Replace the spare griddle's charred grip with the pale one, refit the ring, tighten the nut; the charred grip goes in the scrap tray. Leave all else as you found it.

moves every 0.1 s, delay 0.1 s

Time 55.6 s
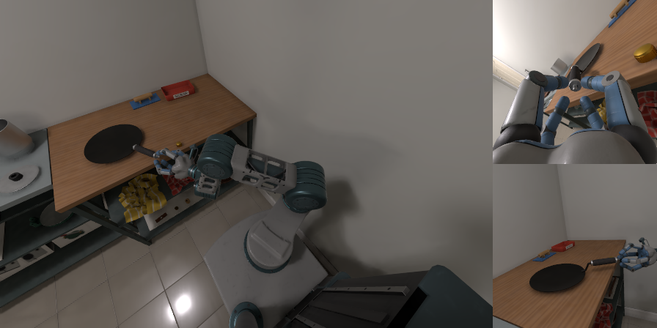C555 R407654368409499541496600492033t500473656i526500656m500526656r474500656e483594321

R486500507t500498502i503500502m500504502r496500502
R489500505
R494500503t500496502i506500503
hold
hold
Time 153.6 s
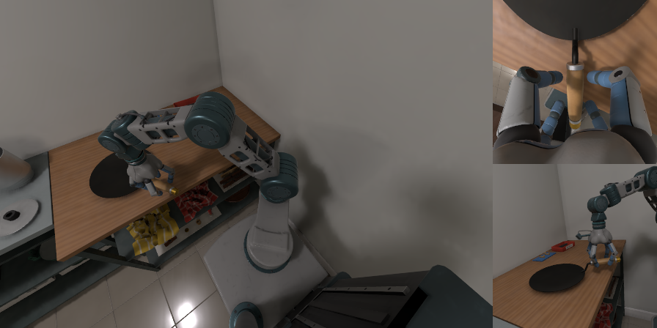C555 R415652334500600500594500535065t500458657i543500657m500543657r458500657e483565325

R500500500
hold
Rt500504500i496500500m500495500r505500500
hold
Ri496500500m500495500
Rt500504500i496500500m500495500r504500500
Ri496500500m500495500r504500500
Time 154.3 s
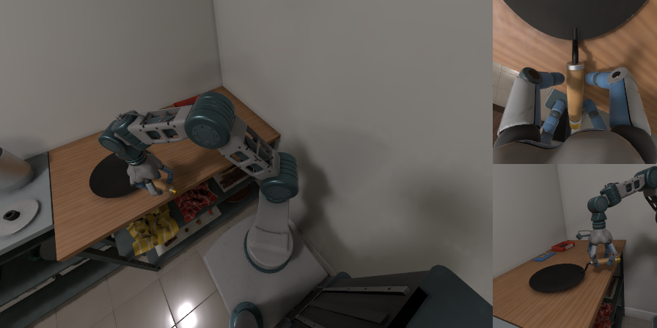C555 R415652334500600500594500535057t500462657i539500657m500538657r462500657e483565325

Rt500504500i496500500m500495500r504500500
Rt500504500i496500500m500495500r504500500
Ri496500500m500495500r504500500
Rt500504500i496500500m500499500r504500500
Rt500504500i496500500r504500500
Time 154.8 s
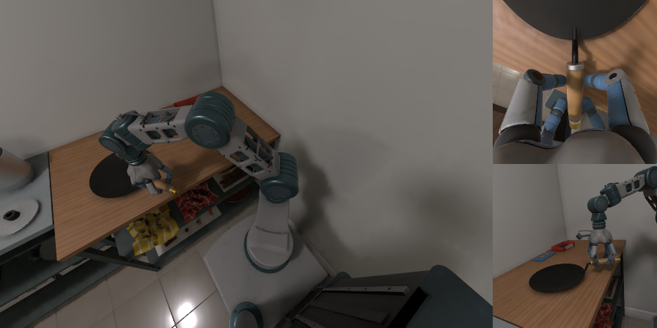C555 R415652334500600500594500535045t500468657i533500657m500532658r468500657e483565325

R500500500t500499500i501500500m500498499r501500500
Rt500505498i490500496m500486495r510500496
Rt500512495i479500491m500476490r521500491
Rt500518492i472500486m500470485r528500486
R499496500499500499500i474500488m500472486
R498491501498500497500
R503487508499497496500
